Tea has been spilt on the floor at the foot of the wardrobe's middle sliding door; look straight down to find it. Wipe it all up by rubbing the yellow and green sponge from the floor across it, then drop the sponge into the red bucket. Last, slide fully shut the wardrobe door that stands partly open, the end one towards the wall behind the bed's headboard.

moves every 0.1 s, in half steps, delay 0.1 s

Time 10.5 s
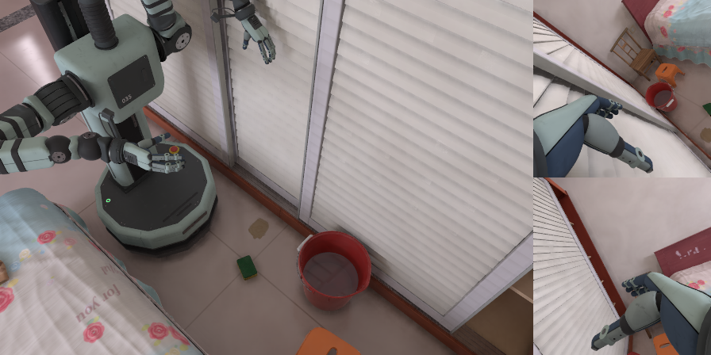C555 R445705417588516545547484413080t513490603i518589604m503590605r489590602e324702402 L495723524499600500426499567081t513510603i518411604m503411605r489410602e424650520

R499538504e500540500 L499540502e502540499
R499538502e500540500 L499540502e502540499
R501536502e500538500 L501538502e502540499
R501536502e500538500 L501538502e502540499
R499540502e500540500 L499540502e502540499
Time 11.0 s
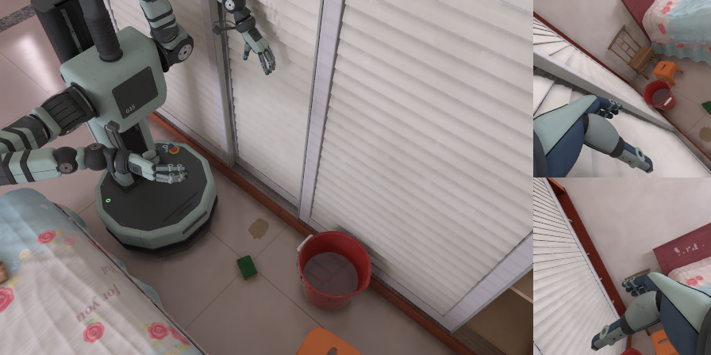C555 R445716417588516545547484413080t513490603i518589604m503590605r489590602e324713402 L494734524500600500426499567081t513510603i518411604m503411605r489410602e424661520

R499540502e500540500 L499540502e502540499
R501538502e502538499 L501538502e502540499
R501536502e502538499 L501538502e500540500
R499538502e500540500 L499540502e500540500
R499538502e500540500 L499540502e500540500
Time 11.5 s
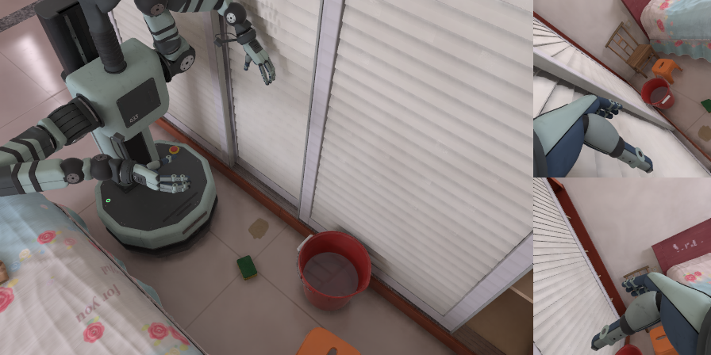C555 R445727417588516545547484413080t513490603i518589604m503590605r489590602e324724402 L494745524499600500426499567081t513510603i518411604m503411605r489410602e424672520

R499540502e502540499 L501540502e502540499
R501538502e502540499 L501540502e502540499
R501538502e502540499 L499540502e502540499
R501538502e500538500 L499538502e500540500
R499534502e500538500 L501534502e500540500
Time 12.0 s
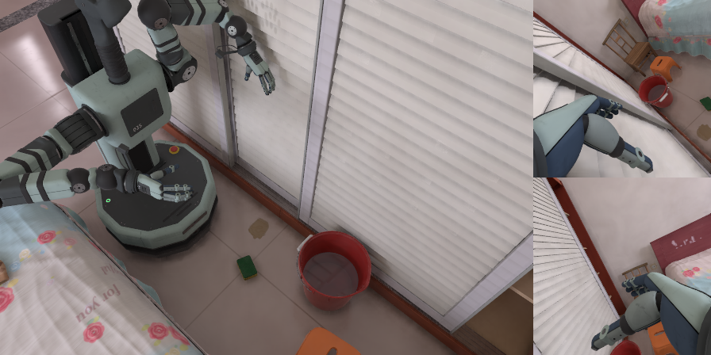C555 R445738417588516545547484413080t513490603i518589604m503590605r489590602e324735402 L494756524499600500426499567081t513510603i518411604m503411605r489410602e424683520

R499528502e501536502 L501530502e496540501
R499522502e501528502 L499524502e496536501
R501516502e500520500 L499516502e498524501
R501510502 L501510502e502512499
hold
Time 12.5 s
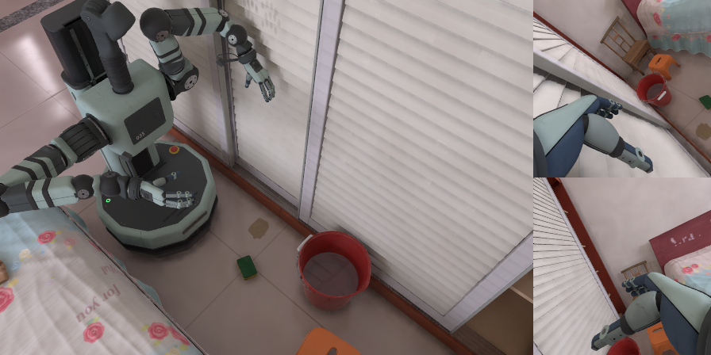C555 R445745417588516545547484413080t513490603i518589604m503590605r489590602e324742403 L494763524500600501426499567081t513510603i518411604m503411605r489410602e423691520

hold
L499502502
hold
hold
hold
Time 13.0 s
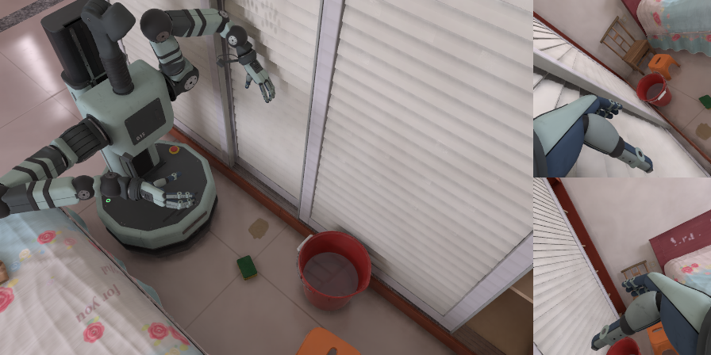C555 R445745417588516545547484413080t513490603i518589604m503590605r489590602e324742403 L494763524500600501426499567081t513510603i518411604m503411605r489410602e423691520

R499504502 L499504502
R499512502e500512500 L499512502e502512499
R501520502e500522500 L501520502e500524500
R501526502e502528499 L501528502e500532500
R501534502e500534500 L501536502e500536500
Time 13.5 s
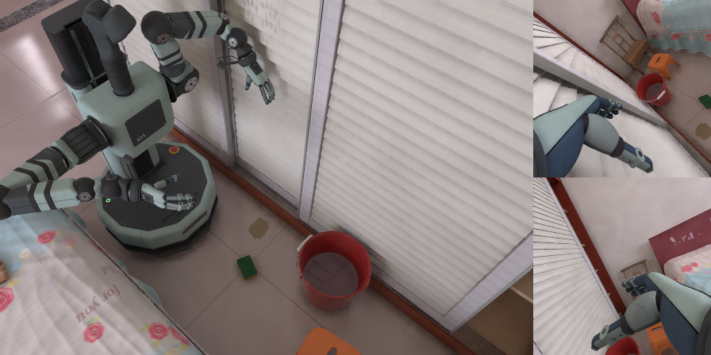C555 R445749417588516545547484413080t513490603i518589604m503590605r489590602e324746403 L495767524499600501426499567081t513510603i518411604m503411605r489410602e423695520

R499542502e500542500 L498544501e502540499
R499548502e499546498 L498550501e506540498
R499546502e501542498 L501546502e506540498
R501542502e502540499 L501542502e504540499
R501540502e502540499 L501540502e502540499
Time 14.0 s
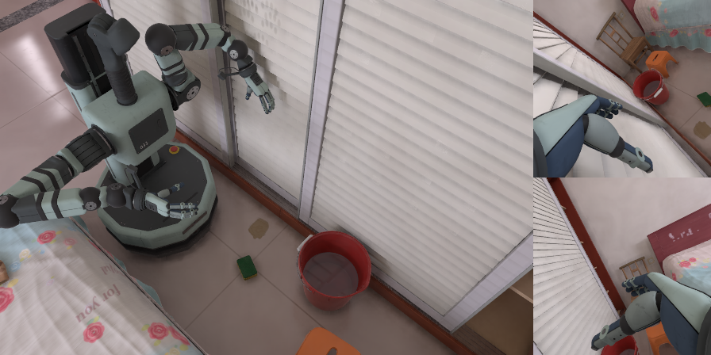C555 R445761417588516545547484413080t513490603i518589604m503590605r489590602e324758402 L494779524499600500426499567081t513510603i518411604m503411605r489410602e424706520

R500536500e500538500 L501536502e500540500
R500536500e500538500 L499538502e500540500
R499540502e500540500 L499540502e502540499
R499540502e500540500 L501540502e502540499
R501540502e500540500 L501540502e502540499
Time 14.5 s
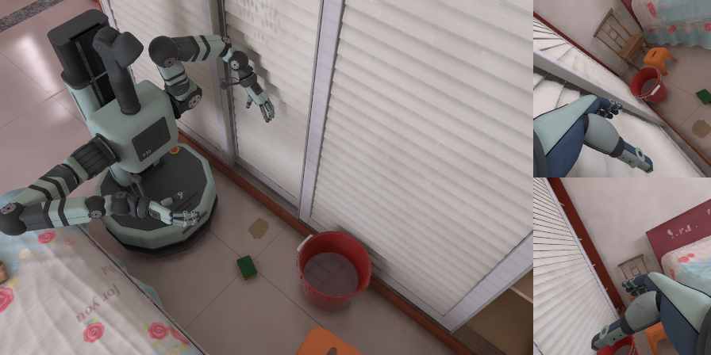C555 R445773417588516545547484413080t513490603i518589604m503590605r489590602e323769402 L494790524499600500426499567081t513510603i518411604m503411605r489410602e424717520

R501538502e502540499 L501540502e500540500
R501536502e500540500 L499538502e500540500
R499536502e500538500 L499536502e498540501
R498540501e500540500 L500540500e500540500
R501538502e500540500 L500540500e502540499
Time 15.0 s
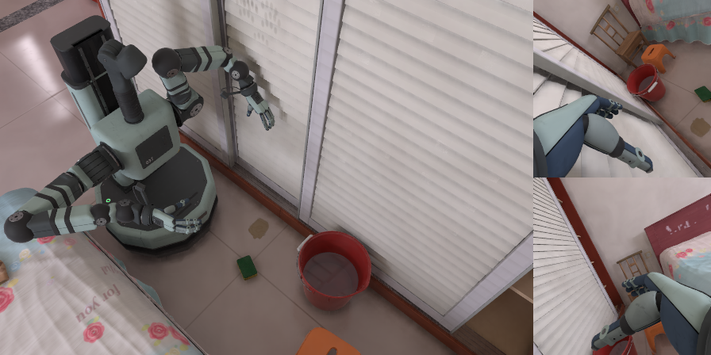C555 R445783417588516545547484413080t513490603i518589604m503590605r489590602e324780402 L494801524500600500426499567081t513510603i518411604m503411605r489410602e424728520

R501538502e502540499 L501538502e502540499
R501538502e500540500 L501540502e502540499
R498540501e500540500 L499542502e502540499
R498538501e500538500 L499538502e500540500
R499536502e500538500 L500538500e500540500
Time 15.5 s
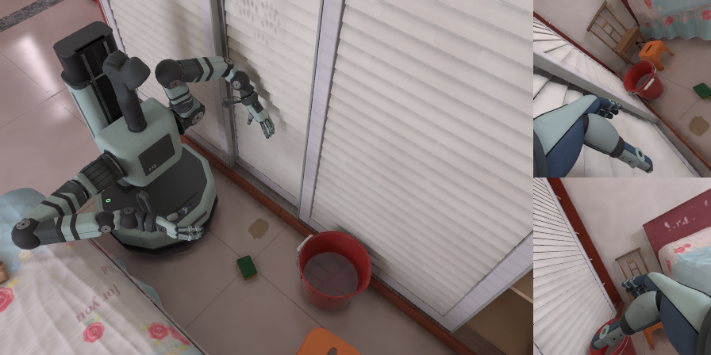C555 R445795417588516545547484413080t513490603i518589604m503590605r489590602e323791402 L494813525499600500426499567081t513510603i518411604m503411605r489410602e424739520

R501538502e502540499 L500538500e500540500
R501538502e502540499 L501538502e500540500
R501538502e502540499 L499538502e500540500
R501538502e500538500 L499538502e500540500
R500538500e500538500 L500538500e502540499
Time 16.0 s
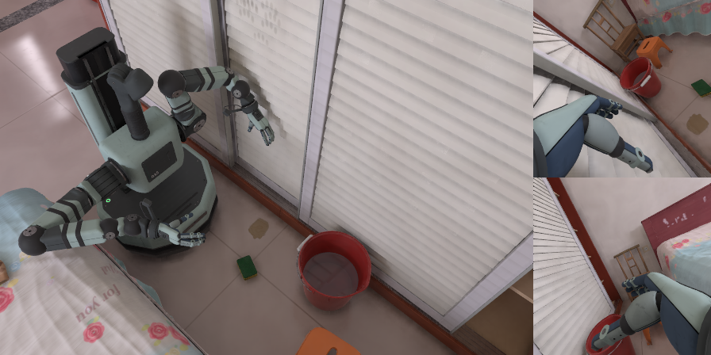C555 R445806417588516545547484413080t513490603i518589604m503590605r489590602e324802402 L494823524499600500426499567081t513510603i518411604m503411605r489410602e424750520

R498538501e500540500 L500540500e502540499
R499538502e500540500 L501540502e502540499
R501532502e500538500 L501534502e498540501
R501524502e501532502 L501526502e494540502
R501516502e501522502 L498518501e496528499
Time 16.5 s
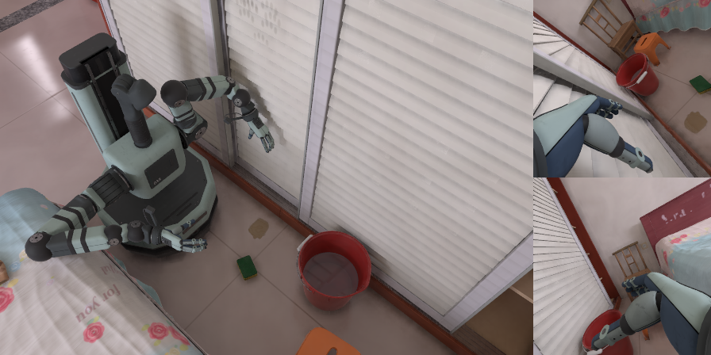C555 R445816417588516545547484413080t513490603i518589604m503590605r489590602e324812403 L495834524499600501426499567081t513510603i518411604m503411605r489410602e423761520

R501508502 L498510501e499512498
hold
hold
hold
R498500501 L499512490
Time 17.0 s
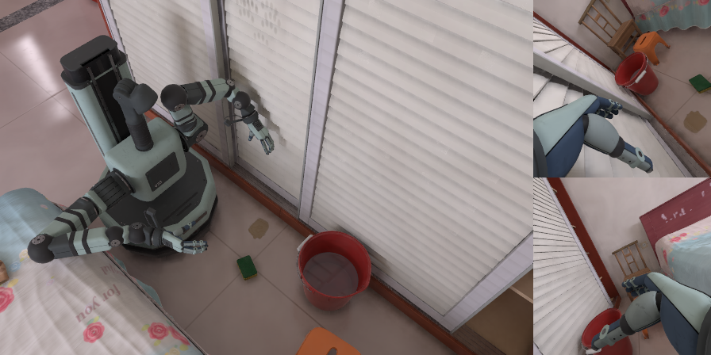C555 R445817417588516545547484413080t513490603i518589604m503590605r489590602e324814403 L494835524500600501426499567081t513510603i518411604m503411605r489410602e423763520

L501524475501500502500e504504491
L502536460502498506500e504504491
L501500502500500500500
L500500500
hold
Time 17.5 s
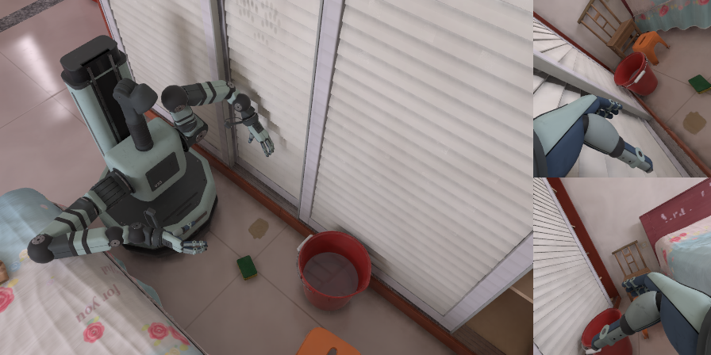C555 R445817417588516545547484413080t513490603i518589604m503590605r489590602e323814403 L494837523499600500426499567081t513510603i518411604m503411605r489410602e424763519

hold
hold
L507504488495500497500e513504488
L515510471488498493500e525510477
L500500500500500500500
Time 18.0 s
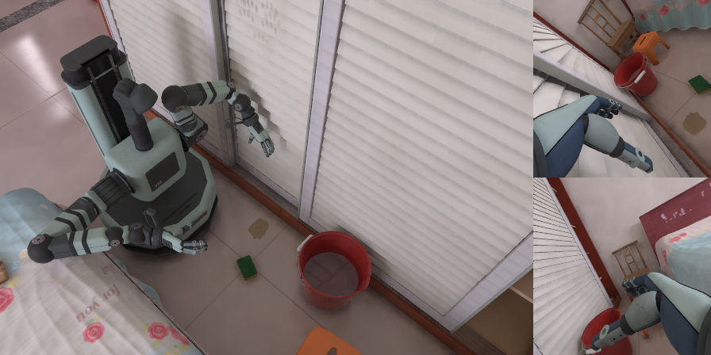C555 R445817417588516545547484413080t513490603i518589604m503590605r489590602e323814403 L494837523499600500426499567081t513510603i518411604m503411605r489410602e424763519

hold
hold
hold
hold
hold
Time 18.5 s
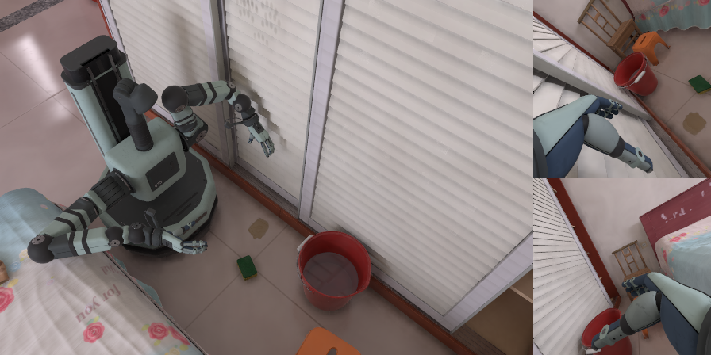C555 R445817417588516545547484413080t513490603i518589604m503590605r489590602e323814403 L495837523499600500426499567081t513510603i518411604m503411605r489410602e424763519

hold
hold
hold
hold
L498494478492506502500e516504489
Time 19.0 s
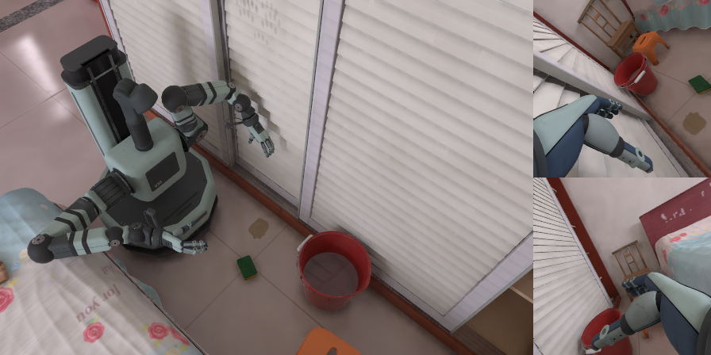C555 R445817417588516545547484413080t513490603i518589604m503590605r489590602e323814403 L495837523499600500426499567081t513510603i518411604m503411605r489410602e424763519

L498494453485512506500e526504489
L500500500500500500500
hold
hold
hold
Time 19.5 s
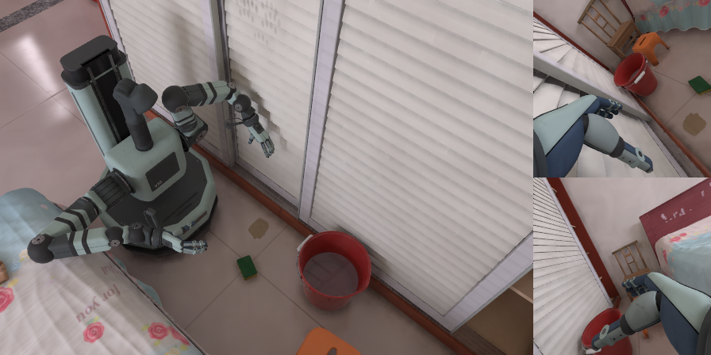C555 R445817417588516545547484413080t513490603i518589604m503590605r489590602e323814403 L495837522499600500426499567081t513510603i518411604m503411605r489410602e424763519

hold
hold
L505506495
L514520484500502500500
L524540466500504500500e533504493
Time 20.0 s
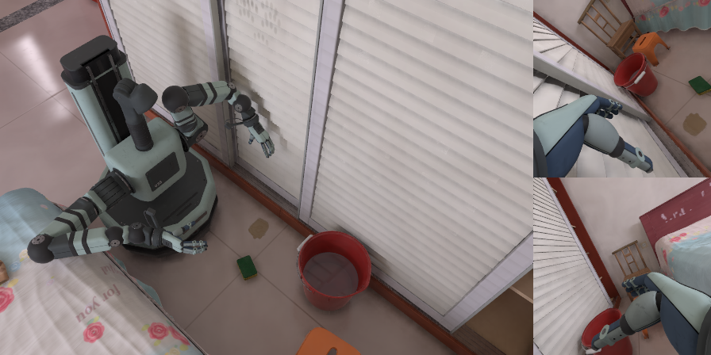C555 R445817417588516545547484413080t513490603i518589604m503590605r489590602e323814403 L495838521499600500426499567081t513510603i518411604m503411605r489410602e426763518

L530558450500506500500e545506490
L533572437498506501500e557512482
L528586426496506499500e565518480
L517592419493508498500e567522480
L504590416489508497500e565526480
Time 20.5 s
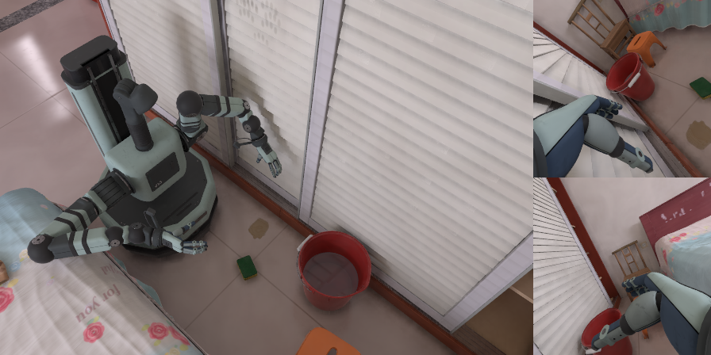C555 R445817417588516545547484413080t513490603i518589604m503590605r489590602e323814403 L503857504498600498430500572081t513510603i518411604m503410605r489410602e442767513

L494582419487508497500e561528481
L486568427487506499500e554528485
L484554440487504499500e542524488
L485536459489504499500e531520493
L490518478494502500500e518512497
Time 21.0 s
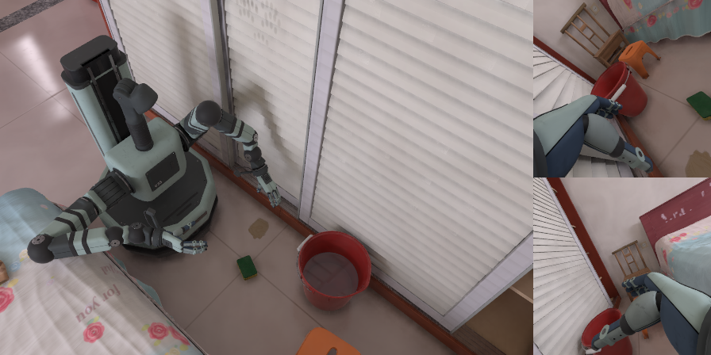C555 R445818417588516545547484413080t513490603i518589604m503590605r489590602e323814403 L500877485498599487435508575081t513510603i518411604m503410605r489410602e455774510

Le506504498
L499500498
hold
hold
L500510494493498498500
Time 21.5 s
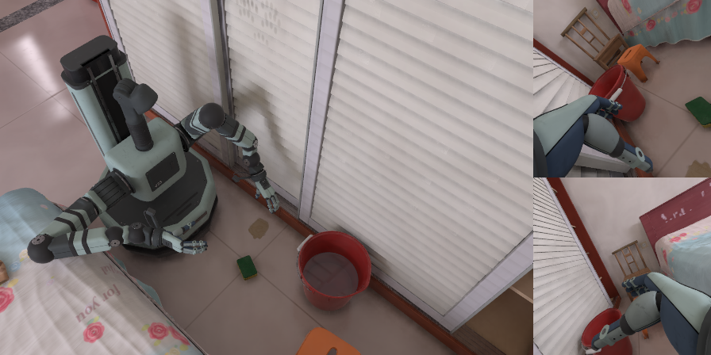C555 R445817417588516545547484413080t513490603i518589604m503590605r489590602e323814403 L499878483498599486435510575081t513510603i518411604m503410605r489410602e455774509

L500524485488494495500
L500540477484490494500
L502550468481486493500
L502560462479484493500
L500566461478480496500
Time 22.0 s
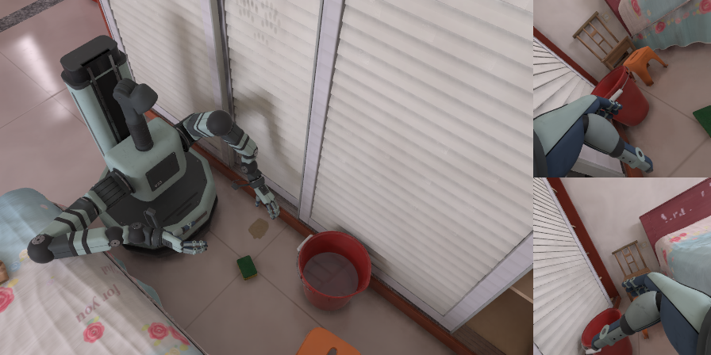C555 R445817417588516545547484413080t513490603i518589604m503590605r489590602e323814403 L500888476505596473429522567081t513510603i518411604m503410605r489410602e465785503

L498570461479478499500
L495568460483478505500e516560467
L496566462488478509500e525548487
L497562466492476515500e535548499
L495562468493474521500e538550504
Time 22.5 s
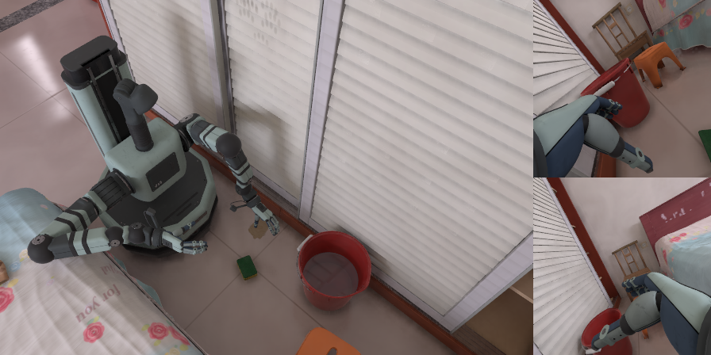C555 R445817417588516545547484413080t513490603i518589604m503590605r489590602e323814403 L499907464507591460416527547081t513510603i518411604m503410605r489410602e472802495

L492560471494472522500e534554503
L489556474493472521500
L482552478493474521500
L475546484493474519500
L468538488490472515500
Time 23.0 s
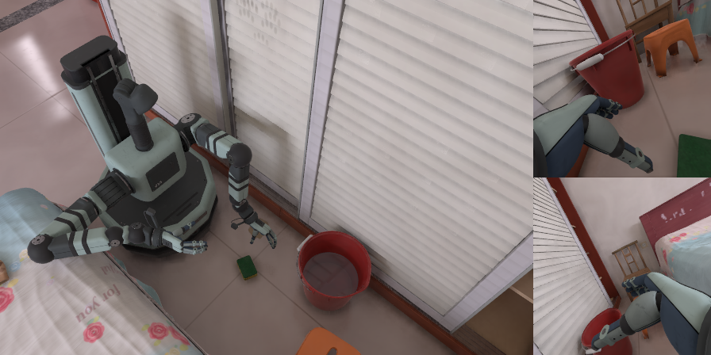C555 R445817417588516545547484413080t513490603i518589604m503590605r489590602e323814403 L495923457499589455403511523081t513510603i518411604m503410605r489410602e479817495

L459530495486470510500
L454524500486470508500
L453516502485474506500
L457510503486478504500
L466508503490482501500e475550478
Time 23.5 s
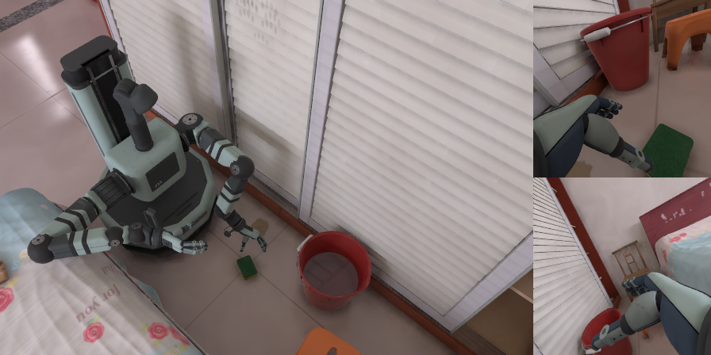C555 R445817417588516545547484413080t513490603i518589604m503590605r489590602e323814403 L483929455504583445400502496081t513510603i518411604m503410605r489410602e478834493

L476504502492488500500e475530478
L488500501
hold
L500500500500498500500
hold
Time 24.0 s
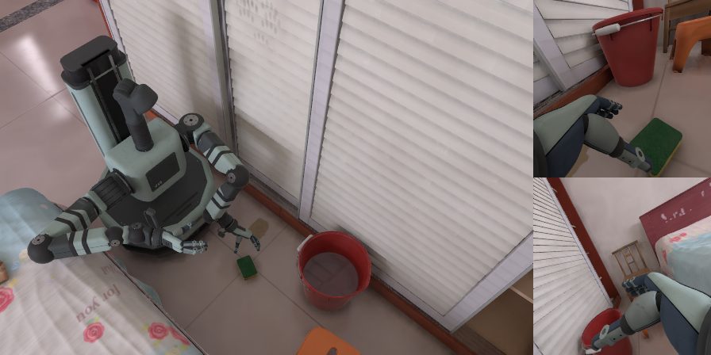C555 R445817417588516545547484413080t513490603i518589604m503590605r489590602e323814403 L479930456508581441401501488081t513510603i518411604m503410605r489410602e475838490

hold
L500512485497500497500
L500526469494498493500
L499538457492496492500
L499544452490496492500
